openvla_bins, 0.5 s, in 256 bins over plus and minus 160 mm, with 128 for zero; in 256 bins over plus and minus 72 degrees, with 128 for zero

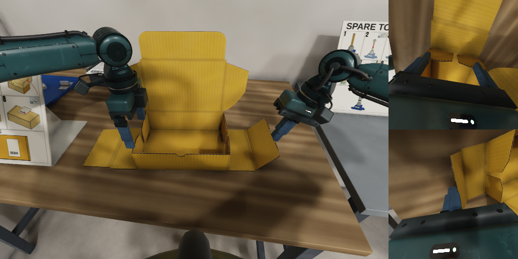R 223 17 515, -35 70 63, -94 -27 -22, 0. L -155 -3 502, 1 75 66, 3 -66 75, 103. Base. Head 0 42. Camera 415, 0 -75 -67

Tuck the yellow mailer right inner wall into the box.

144 153 150 127 139 115 0 128 128 128 128 128 128 240 128 128 128 128 128
